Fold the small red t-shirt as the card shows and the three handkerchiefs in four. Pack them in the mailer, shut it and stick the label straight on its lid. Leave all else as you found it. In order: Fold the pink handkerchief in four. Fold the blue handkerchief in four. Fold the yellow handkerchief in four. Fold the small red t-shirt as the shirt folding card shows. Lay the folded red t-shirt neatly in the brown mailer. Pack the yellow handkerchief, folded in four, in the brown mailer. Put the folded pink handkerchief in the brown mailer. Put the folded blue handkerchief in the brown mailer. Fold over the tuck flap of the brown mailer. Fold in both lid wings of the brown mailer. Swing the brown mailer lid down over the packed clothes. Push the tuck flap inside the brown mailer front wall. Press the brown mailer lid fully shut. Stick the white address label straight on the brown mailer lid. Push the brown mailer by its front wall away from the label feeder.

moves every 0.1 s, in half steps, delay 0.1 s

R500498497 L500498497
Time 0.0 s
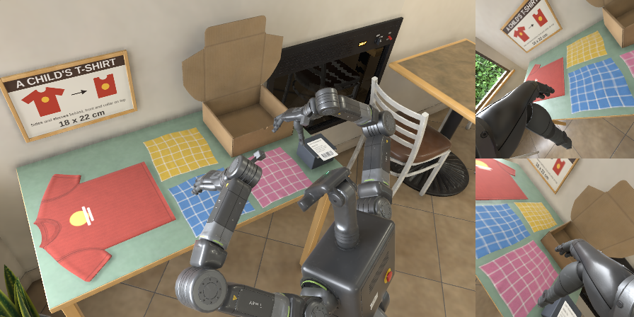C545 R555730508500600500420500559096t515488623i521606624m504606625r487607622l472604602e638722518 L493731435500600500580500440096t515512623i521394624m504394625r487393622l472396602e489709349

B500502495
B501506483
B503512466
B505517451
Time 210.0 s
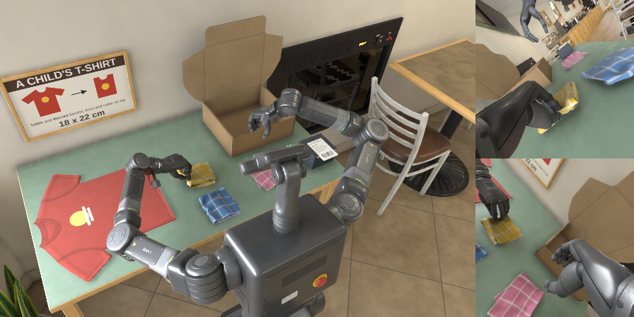C545 R529739521500600500428500570043t515518624i521576625m504576625r487576622l472578609e622713493 L460783501535591521421541454000t514462625i522448626m504447626r487453622l472451609e427754406

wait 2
L500496497t502485495i498509497m501504498r500499500l500499500
L499494496t501494498i499500499m500498499r500493500l499493500
L496490495t501497499i499498499m500498500l499494500
L496488495500500503500t501505499i499491500m500493500r500489500l500491500
L496486495497498505500t501502500i499496499m500497500r500496500l501496500
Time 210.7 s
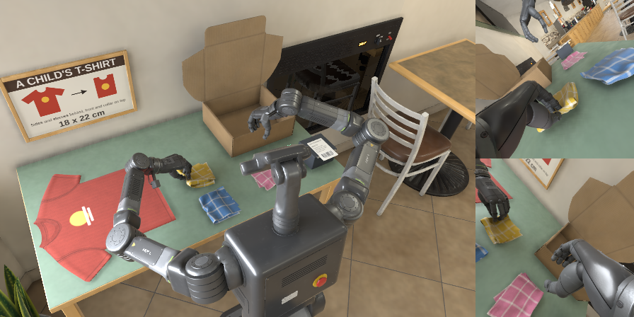C545 R529739521500600500428500570043t515518624i521576625m504576625r487576622l472578609e622713493 L460782500535591521421540454001t514461624i521446626m504445625r487446622l471445609e427754405

L495478494495496507500t501508500i500492499m500493500r500493500l501494500
L492470494494496508500t500503500i500498500m500498500r500497500
L491466492495496510500t500507500i500493500m500493500r500492500l500493500
L489464491495492510500t500503500i500498500m500498500r500496500
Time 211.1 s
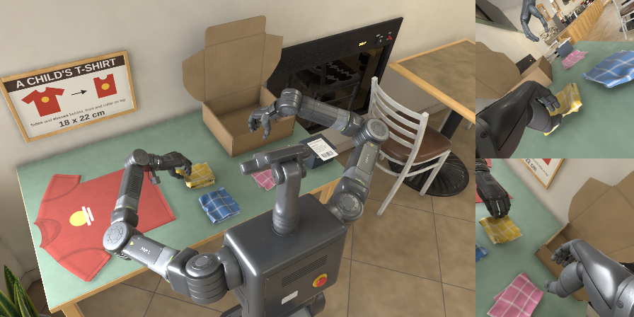C545 R529739521500600500428500570043t515518624i521576625m504576625r487576622l472578609e622713493 L458777499529594518420534450014t515467624i521439625m504439625r487439622l472438609e425749405

L487462488492482507500t500507500i500493500m500493500r500492500l500492500
L484460485490470506500t500502500i500498500m500498500r500498500l500497500
L482460479490464506500t500507500i500493500m500493500r500494500l500493500
L480458477491464508500t500502500i500498500m500498500r500498500l500498500e470462462
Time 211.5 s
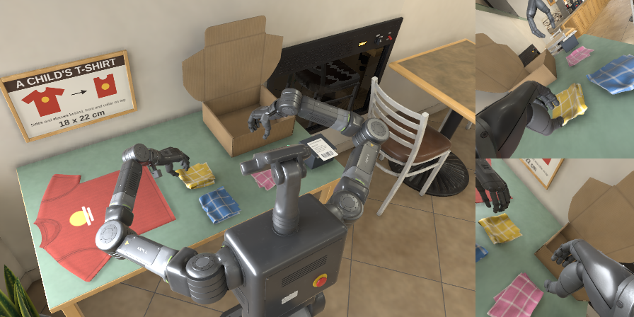C545 R529739521500600500428500570043t515518624i521576625m504576625r487576622l472578609e622713493 L455770497521597516428526436025t515473624i521433625m504433625r487432622l472431609e419744399

L478456474490464506500t500506500i500495500m500494500r500494500l500494500e473458463
L475454471491462505500t500502500i500498500m500498500r500498500l500498500e477458464
L474452467491462505500t500504500i500496500m500496500r500496500l500496500
L471450464490464506500m500498500
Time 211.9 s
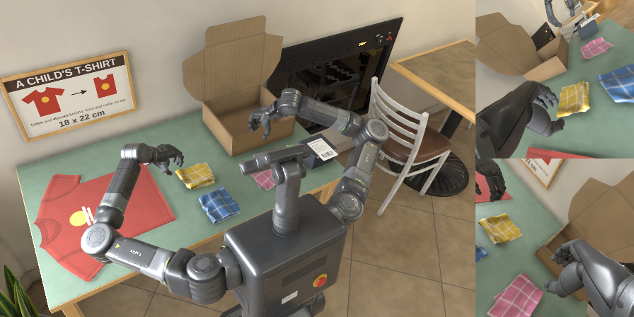C545 R529739521500600500428500570043t515518624i521576625m504576625r487576622l472578609e622713493 L449761492512598514447518417035t515478624i521428625m504428625r487427622l472426610e414735391

L469448461490464506500t500503500i500497500m500497500r501497500l500497500
L466444461490462506500t500503500i500498500
L463442458490462506500i500498500m500498500r500498500l500498500
L465446456490466506500t500502500
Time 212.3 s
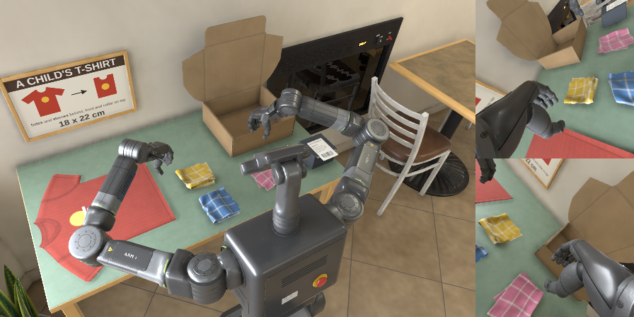C545 R529739521500600500428500570043t515518624i521576625m504576625r487576622l472578609e622713493 L442750483504600509472509405041t515481624i521425625m504425625r488424622l472423610e411726384

L478466472494480505500
hold
hold
L502498499499500498500
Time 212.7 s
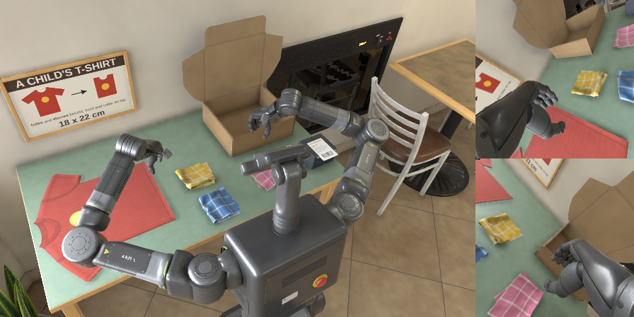C545 R529739521500600500428500570043t515518624i521576625m504576625r487576622l472578609e621713493 L438744479500600505484505401043t515482624i521424625m504424625r487423622l472422610e411723382

hold
hold
B500505500
B500515500
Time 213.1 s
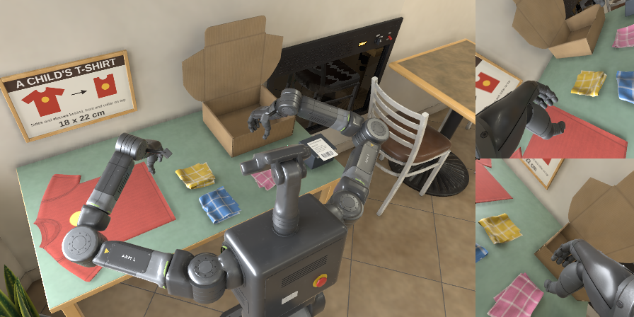C545 R529739521500600500428500570043t515518624i521576625m504576625r487576622l472578609e621713493 L438744478501600505484505401043t515482624i521424625m504424625r487423622l472422610e410723382

B500525500
B500535500
B500543500
L497498497 B500551500
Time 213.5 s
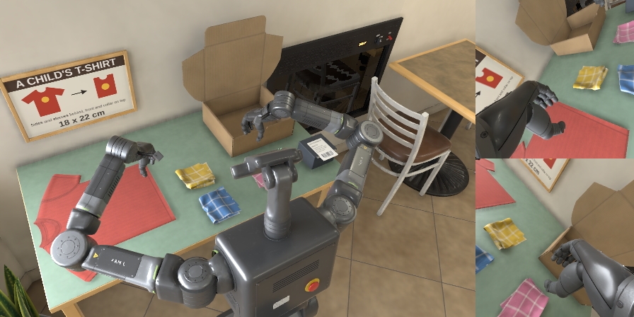C545 R518739515500600500428500570043t515518624i521576625m504576625r487576622l472578609e608713485 L427744472501600505484505401043t515482624i521424625m504424625r487423622l472422610e397723374

B500556500
B500560500
B500563500
B500566500
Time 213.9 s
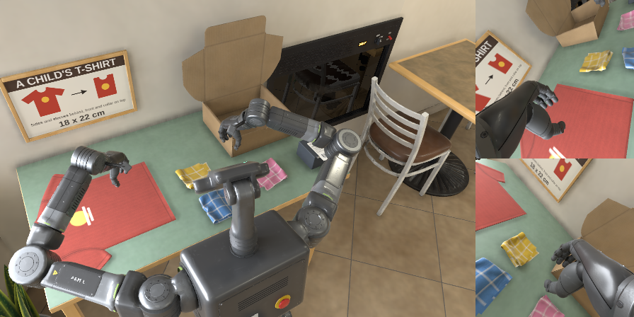C545 R496739502500600500428500570043t515518624i521576625m504576625r487576622l472578609e586713472 L405744459501600505484505401043t515482624i521424625m504424625r487423622l472422610e375723361

B500566500
B500563500
B500558500
B500554500
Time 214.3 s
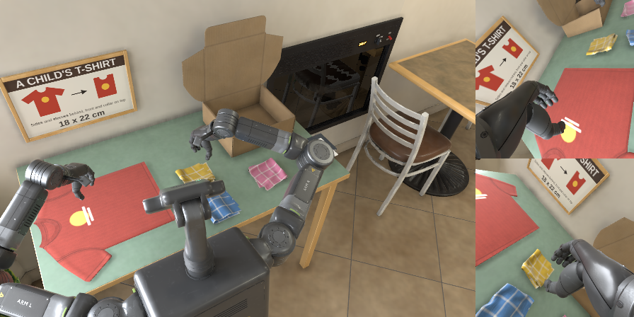C545 R471739487500600501428500570043t515518624i521576625m504576625r487576622l472578609e562713458 L380744445501600505484505401043t515482624i521424625m504424625r487423622l472422610e351723347

B500547500
B500539500
B500530500
B500521500
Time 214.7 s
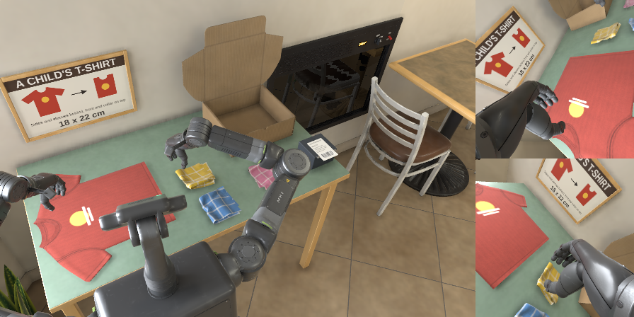C545 R454739477500600501428500570043t515518624i521576625m504576625r487576622l472578609e547713449 L363744435501600505484505401043t515482624i521424625m504424625r487423622l472422610e335723338

B500511500
hold
hold
hold
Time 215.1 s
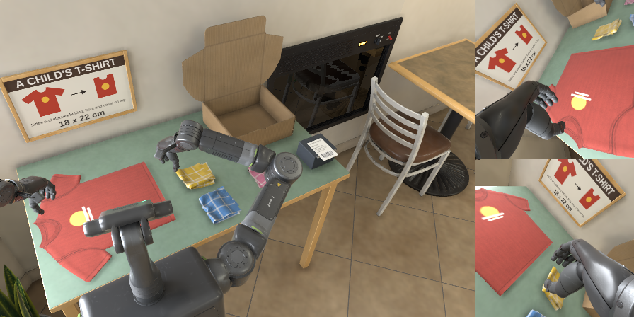C545 R451739475500600500428500570043t515518624i521576625m504576625r487576622l472578609e544713447 L360744433501600505484505401043t515482624i521424625m504424625r487423622l472422610e333723337

hold
hold
hold
hold
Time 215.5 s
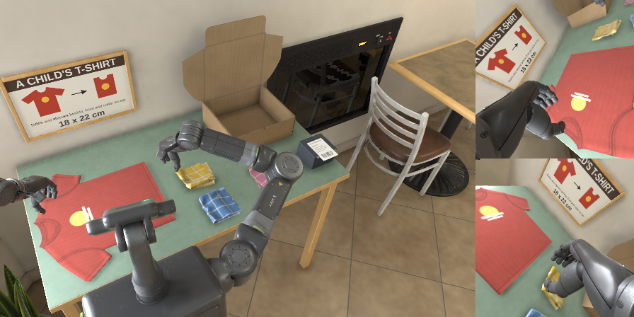C545 R451739475500600500428500570043t515518624i521576625m504576625r487576622l472578609e544713447 L360744433501600505484505401043t515482624i521424625m504424625r487423622l472422610e333723337

hold
R491504505500502500500 L495504504500494500500
R481512514500504500500t500499500 L488510510500486500500
R473520521500508500500 L483514514499482498500
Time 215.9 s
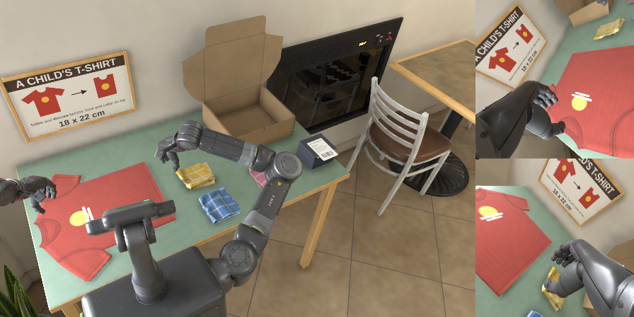C545 R449741477500600500429500571043t515518624i521576625m504576625r487576622l472578609e542713448 L359745434501600505489505401043t515482624i521424625m504424625r487423622l472422610e333724337

R469522522500508500500 L482516519497480500500
R466524525500510500500 L479518521498476501500
R463526527501510502500i500501500m500501500r500501500l500501500 L477520523500474500500t500501500i500499500m500499500r500499500l500499500
R460530530501510502500 L476522524500472500500
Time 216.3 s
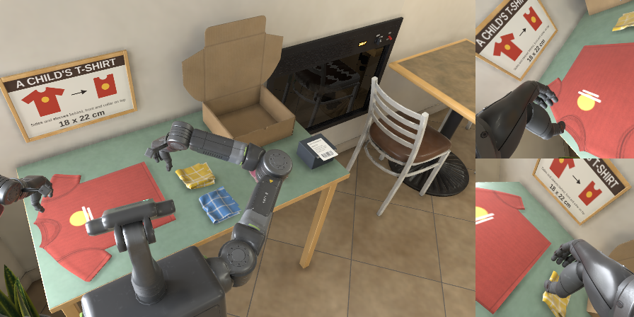C545 R442746482500600500434500575044t515517624i521576625m504576625r487577622l472579609e534715451 L354750439501600503506503400044t515483624i521424625m504424625r487423622l472421610e334724340

R457530532500510500500 L474522525497472500500
R455532534500512500500 L471524525497470500500
R457530532501512502500e451502511 L474524525498470501500
R460528530501510502500e453506509 L476522524498472501500
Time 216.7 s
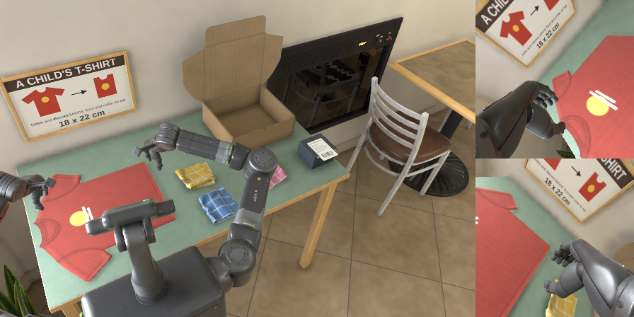C545 R432754490500600499441501581045t515517624i521577625m504577625r487577622l472579609e524717454 L348755445500600502527501404045t515483624i521423625m504423625r487422622l472421610e336726345

R461524528503510500500t500499500i500501500r500501500l500501500e451508508 L477518523500474500500i500499500m500499500l500499500
R464526526500510500500 L479520521500476500500
R469522525500508500500 L480518520498478501500
R473520521500508500500 L483514514498480501500
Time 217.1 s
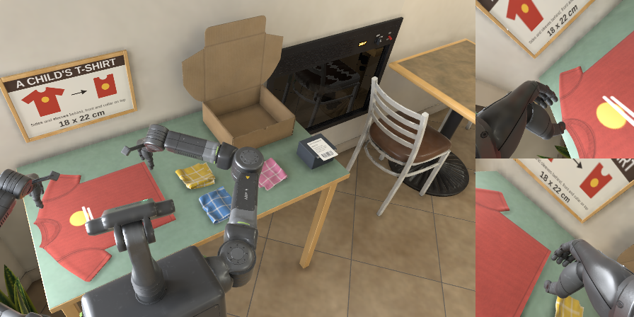C545 R424759496500600499446501584046t514516624i521577625m504577625r487578622l472580609e514718456 L343760450500600501544500410046t515483624i521422625m504422626r487422622l472420610e338727351

R479514516501506502500 L486508512500484500500
R488506508 L494504505500492500500
L500500500
hold
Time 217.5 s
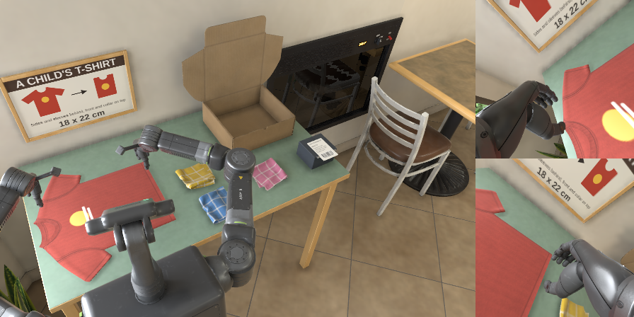C545 R421762499500600500449500586046t514516624i521578625m504577625r487578622l472580609e510720456 L341762451500600500551500414046t515483624i521422625m504422626r487422622l472420610e339727353

hold
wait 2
R503498500
hold
hold
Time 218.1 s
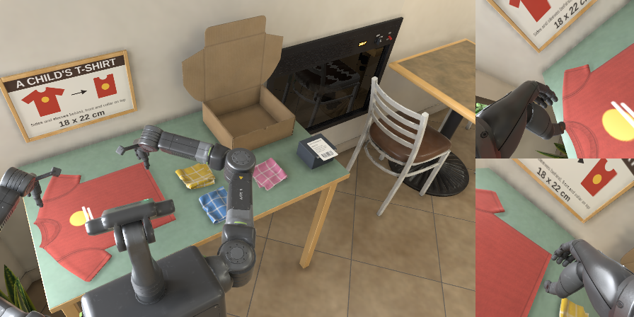C545 R421762499500600500449500586046t514516624i521578625m504577625r487578622l472580609e510720456 L341762451500600500551500414046t515483624i521422625m504422626r487422622l472420610e339727353

hold
R498504504 L497506505m500501500
R494512511t501501500r500499500l501499500 L495514512l501501500
R491522514i500499500 L494520518i500501500e509502516
R489526515502500499500i500498500m500499500r500498500l500498500 L493524519t500499500i500502500m500502500r500501500
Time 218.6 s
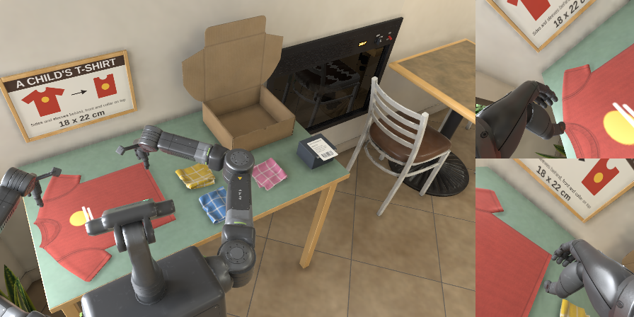C545 R420765501500600500449500586045t515517624i521577625m504577625r487577622l473579609e509721456 L340765454500600500551500414046t515483624i521422625m504423626r487422622l473421610e340728355

R488528516t500504500 L492526518500498500500t501496500l500501500
R489530515t500502500i500498500m500498500 L492532515t500498500m500502500r500502500l500500499
R491534511t500504500i500498500m500499500l500499500 L495534515t500497500i500502500l500502500
R492534509500502500500t500499500i500499500m500499500 L496536511t500501500i500501500l500501500
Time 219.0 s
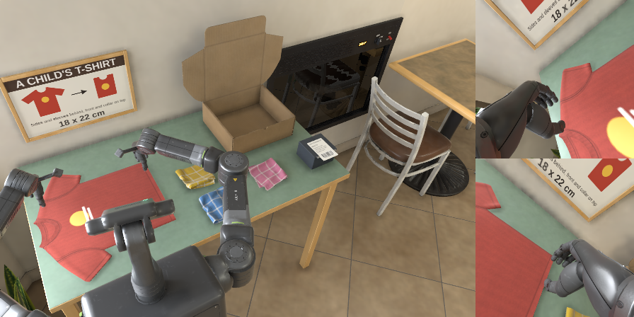C545 R417772504500600500449500586041t515520624i521575625m504575625r487576622l472578609e505724456 L338772458500600500551499414041t515481624i521425625m504425625r487424622l473422609e342730358

R495534507t500499500 L500536506
R498536501 L500536503t500501500
R500532500 L501532502
R500530500e494510500 L501530502
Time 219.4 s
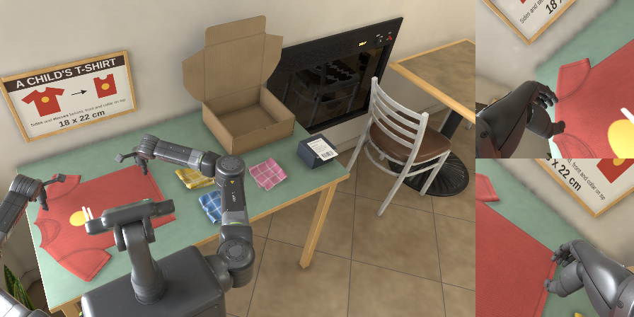C545 R416780506501600500449500586041t515519624i521574625m504575625r487576622l472577609e503728456 L338780459500600500551500414041t515481624i521425625m504425625r487424622l473422609e343734359

R500526500 L500526500
R500520497 L502522499
R500510497 L502510499
hold
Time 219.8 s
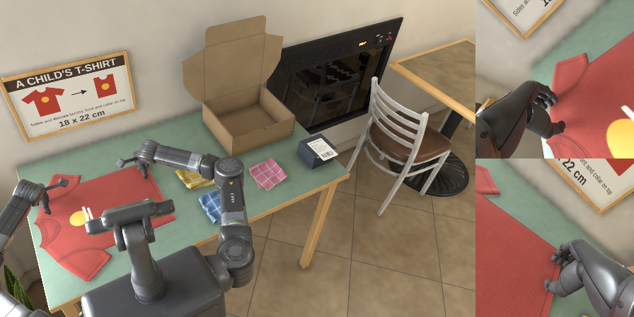C545 R416784506501600500449500586041t515519624i521574625m504575625r487576622l472577609e503730456 L338785460500600500551500414041t515481624i521425625m504425625r487424622l473422609e343737359

R502498499
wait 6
R502500499 L502498499
R502502499 L502502499
R502504499 L502504499
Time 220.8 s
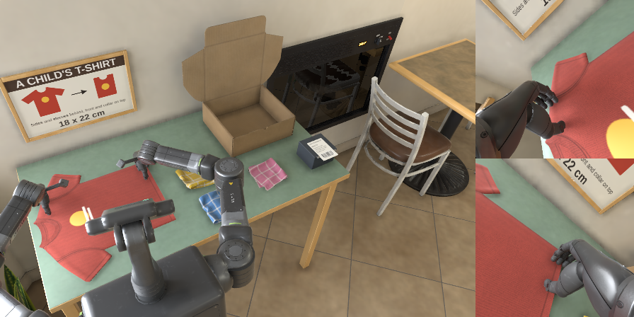C545 R416785506500600500449500586041t515519624i521574625m504575625r487576622l472577609e503730455 L338785460500600500551500414041t515481624i521425625m504425625r487424622l473422609e343737359

R500504497 L502504499
R500504497 L503504497
R502504499 L503504497
R502506499 L502506499
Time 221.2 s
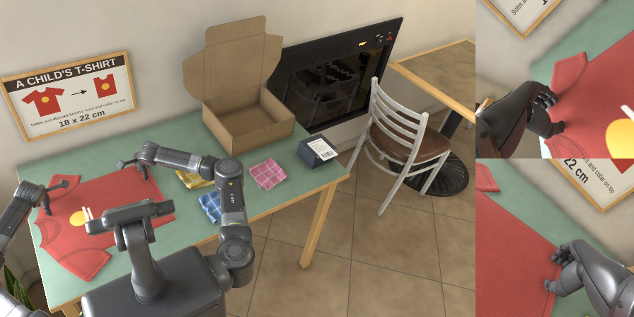C545 R416786506500600500449500586041t515519624i521574625m504575625r487576622l472577609e503731455 L338786460500600500551500414041t515481624i521425625m504425625r487424622l473422609e343738359

hold
L502506499
R502506499
Lm500499500
hold
Rt500500501
Lt501499500m501499500
Ri499501501 Lt501499501
Li500500501
Rt500506500i500495500m500495500r500494500l500496500 Lt500495500i500504500m500504500r500506500l500504500
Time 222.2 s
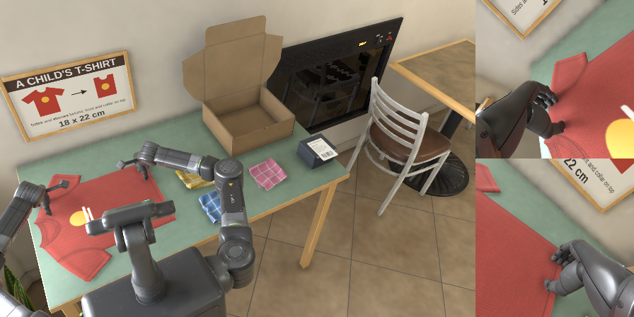C545 R416786506500600500449500586041t515519625i520574626m504575625r487576622l472577609e502731455 L338786460500600500551500414041t515481625i521425625m505425625r487424622l473422609e344738359

Ri500493499 Lt500494500i500505500
Rt500507499i501493499m500495500r500494500l500496500 Lt500494500i500506500r500506500l500504500
R502506499t500506499i500494500m500495500r500494500l500495500 Lt500494500i500505500m499504501r500506500l500504500
R502504499t500506499m500496500r500494500l500495500 Lt501494500i500505500m499504501r500506500l500504500
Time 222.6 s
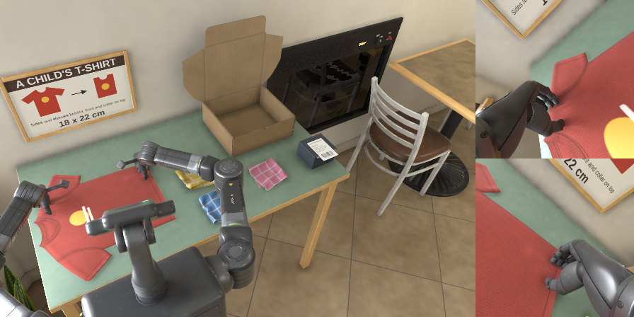C545 R416786506500600500449500586029t514524624i521567625m504569625r487568622l472572609e502731455 L338786460500600500551500414031t514477625i521431626m504430625r487432622l473428609e344738360

Ri500496500m500496500r500494500l500495500 Lt501494500i500506500m500505500r500506500l500505500
Rt501503500i500495500m500496500r500494500l501494500 Lt501493500i500506500m500506500r500506500l500505500
Rt500503500i500495500m500496500r500494500l501494500 Lt500493500i500506500m500505500r500506500l500505500
R503506497t500503500i500495500m500496500r500494499l500494500 Lt500493499i500506500m500505500r500506499l500505500
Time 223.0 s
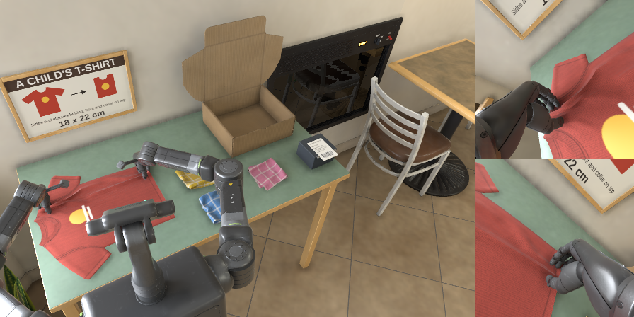C545 R416786506500600500449500586020t515528624i521562626m504563625r487561622l473565610e502731455 L338786460500600500551500414018t515471625i521438626m504437625r487440622l472434609e344738360

Rt500504500i500495500m500496500r500494499l500494500 L500506497t500493499i500506500m500505500r500506499l500506500
Rt500504500i500495500m500496500r500494500l500494500 Lt500493500i500506500m500505500r500506500l500506500
R503506500t500504500i500495500m500496500r500495500l500494500 Lt500495500i500507500m500505500r500505500l500506500
Rt500505500i500494500m500496500r500495500l500494500 Lt500494500i500507500m500505500r500505500l500506500
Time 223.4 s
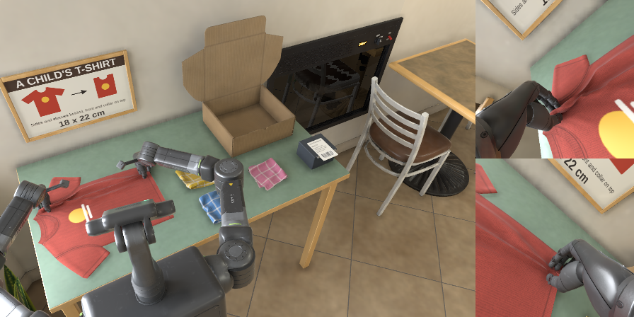C545 R416786506500600500449500586011t515531624i521556626m504558625r487553622l472557610e502731455 L338786460500600500551500414005t515464625i521445626m504443625r487447622l472441610e344738359

Rt500505500i500494500m500496500r500494500l500494500 Lt500493500i500507499m500505500r500506500l500506500
Rt500506500i500493499m500496500l500494500 Lt500493499i500507498m500506500l500506500
Rt500506500i500493498m500496500 Lt500496499i500504499m500506500l501506500
Rt500507499m500495500 L500508497m500507499
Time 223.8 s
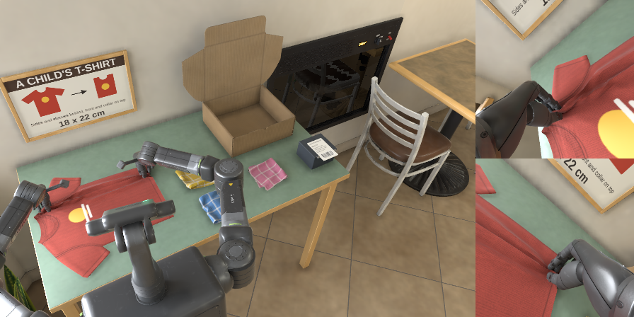C545 R416786506500600500449500586003t515534625i521551626m504553625r487548622l472550610e502731455 L338785460500600500551500414000t515463626i521448626m504448626r487453622l472449610e344738359

Rt500502499m500495500 Lt500491497i499505498m500502498
Rt500502499m500495500 Lt501483495i499509497m501503498
R502506499t500508498i499497499m500499499 Lt502477492i499512496m501504497
R503504497t501515496i499494498m500499498 Lt502475491i499512495m501505497
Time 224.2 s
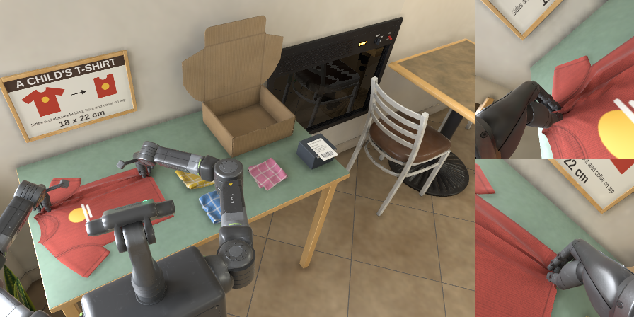C545 R416786506500600500449500586001t515534625i521550626m504550626r487547622l472549610e502731455 L338786460500600500551500414000t515463626i522449626m504448626r487453622l473451610e344738359

Rt502521493i499491496m500497497 L500506497
R503506500t502522493i499489496
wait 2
R502506499m501495498
Rt502521492 L502506499
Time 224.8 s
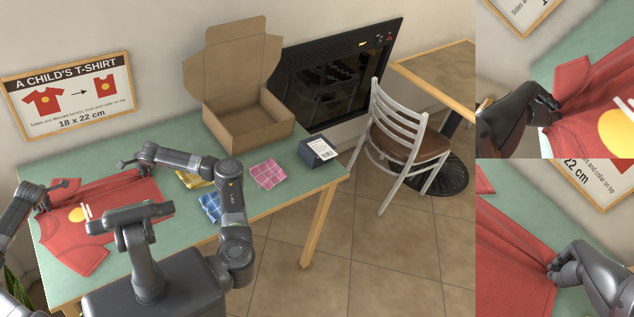C545 R416786505500600500449500586000t515536625i521551626m504552626r487547622l472549610e502731455 L338786460500600500551500414000t515462626i522448626m504448626r487453622l473451610e344738359

Rm501494498
L502508499
hold
R500506497
L502506499
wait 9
R502496499 L503498497
R502488499501500502500 L503490497501500502500
R502478499 L503478497
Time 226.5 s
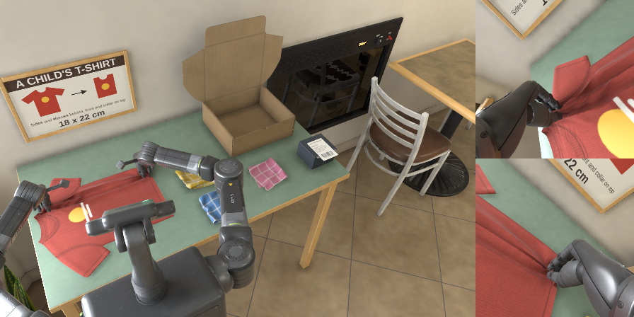C545 R416785505500600500449500586000t515536625i521551626m504551626r487547622l472549610e503731455 L339785460500600500551500414000t515462626i522448626m504448626r487453622l473451610e343737359

R503468497504500502500 L503468497
R503462497 L503462497503500503500
R503460497501500502500 L503462497
R502460496503498503500 L503462497504500502500
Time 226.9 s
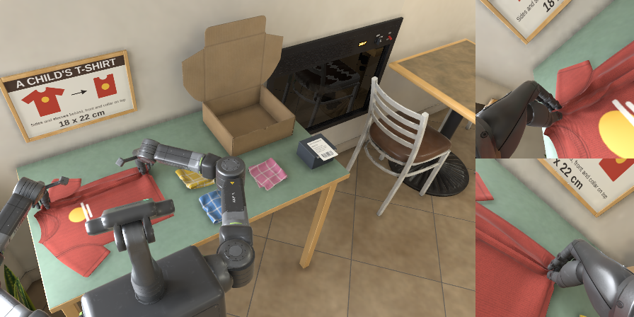C545 R416779505499600502450498586000t515536625i521551626m504551626r487547622l472549610e504728456 L339779460498600502551502414000t515462626i522448626m504448626r487453622l473451610e343735359

R503462497 L503462497
R502460499504500502500 L503460497504502502500
R502460499 L504460499
R503464497e500480500 L503466497501500502500
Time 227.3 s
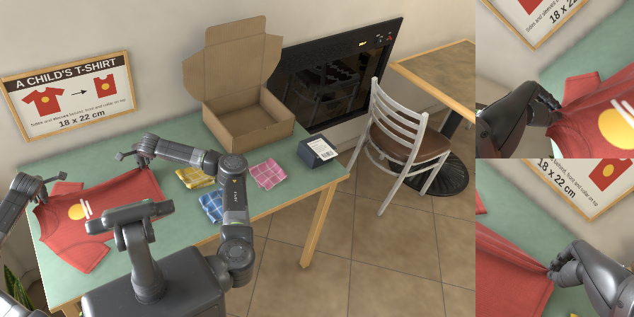C545 R416771505498600505449495586000t515536625i521551626m504551626r487547622l472549610e505725456 L339771460497600504551505414000t515462626i522448626m504448626r487453622l473451610e342732358

R503468497501500502500 L503468497501500502500
R502472499 L502472499e500484500
R502478499501500502500 L502478499501500502500
R500486497 L502488499
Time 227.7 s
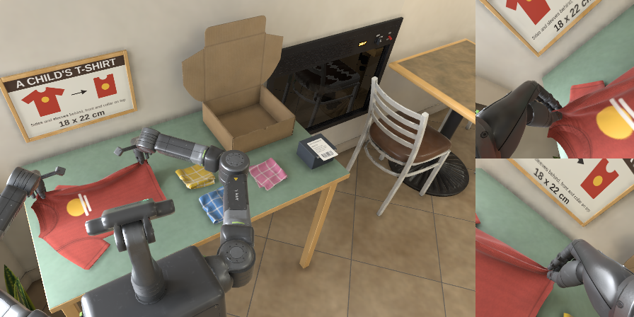C545 R416765505497600505449494586000t515536625i521551626m504551626r487547622l472549610e506722456 L340765460497600505551506414000t515462626i522448626m504448626r487453622l473451610e342729358

hold
hold
hold
hold
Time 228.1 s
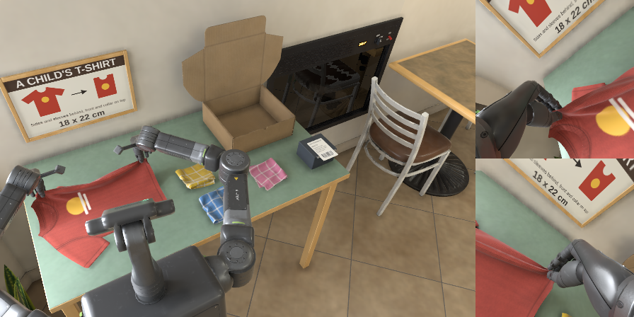C545 R416764505496600506449493586000t515536625i521551626m504551626r487547622l472549610e506721456 L340764460496600505551506414000t515462626i522448626m504448626r487453622l473451610e342729358

hold
hold
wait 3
R503490497503500500500 L500488497503500500500
R504480499 L503478497
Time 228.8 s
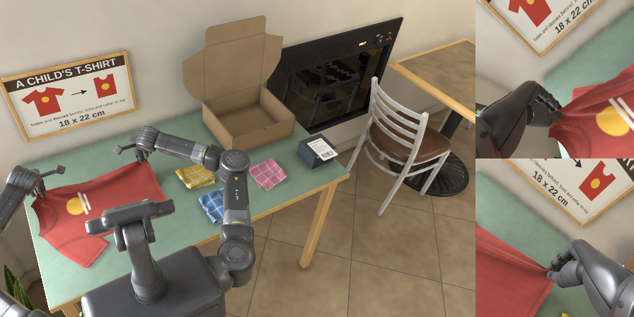C545 R416764505496600506449493586000t515536625i521551626m504551626r487547622l472549610e506721456 L340764460496600505551507414000t515462626i522448626m504448626r487453622l473451610e341729358

R504472499501500502500 L503470497
R504470499501500502500 L503470497501500502500
R504470499504500502500 L502470499503500503500
R503466500 L502466499504500502500
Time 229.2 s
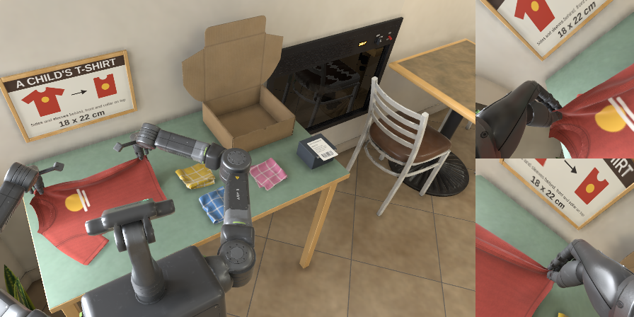C545 R417758505496600508449491586000t515536625i521551626m504551626r487547622l472549610e507719456 L340759460496600507551508414000t515462626i522448626m504448626r487453622l473451610e341726358

R504462499503500503500 L502462499504500502500
R503460497503500503500 L503460497504500502500
R506458498504500502500 L504458499504500502500
R504456499504500502500 L503456497504500502500
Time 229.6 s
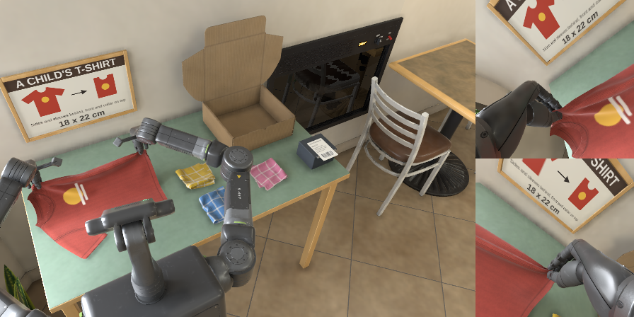C545 R417751506494599510449488585000t515536625i521551626m504551626r487547622l472549610e508716456 L340751460494599510550512414000t515462626i522448626m504448625r487453622l473451610e341724358

R504456499504500502500e502478499 L503456497503500503500e503476500
R506454498504500502500e505474496 L505454496503500503500
R506452498504500502500 L506452498504500502500
R506452498504500502500 L506450498505500503500
